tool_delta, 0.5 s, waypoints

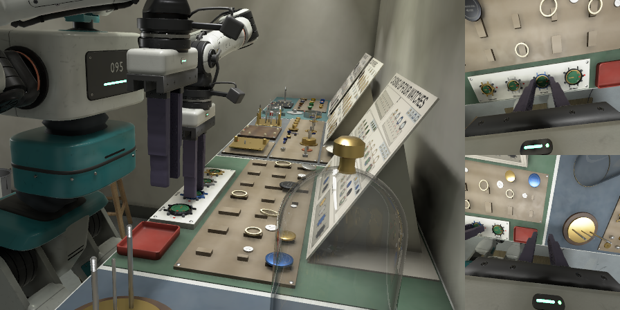R -84 189 574, 0 100 0, -23 0 -97, 29. L -67 307 845, 0 100 0, -23 0 -97, 37. Base. Camera 332, 1 27 96, 100 -4 0

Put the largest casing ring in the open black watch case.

R500499500499500501500 L509481481500500502515 B500500500
